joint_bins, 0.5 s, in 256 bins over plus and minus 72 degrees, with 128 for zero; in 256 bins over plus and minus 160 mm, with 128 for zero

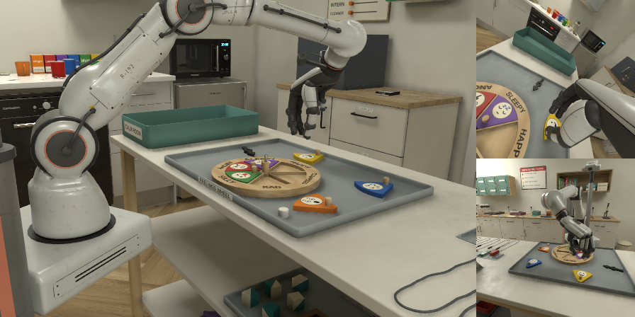R joints 39 38 65 10 96 -124, 643 -289 109, -1 3 -100, 66 75 1, 30, tips 21 41 177, 33 93 178, 9 92 178, -14 58 93, -30 55 85. Torso joints 376. Base. Camera -505 -677 366, 85 44 -28, 46 -89 1

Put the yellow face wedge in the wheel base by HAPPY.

125 157 83 120 141 134 57 128 128 128 128 128 128 128 128 128 128 128 128 128 128 128 128 128 128 128
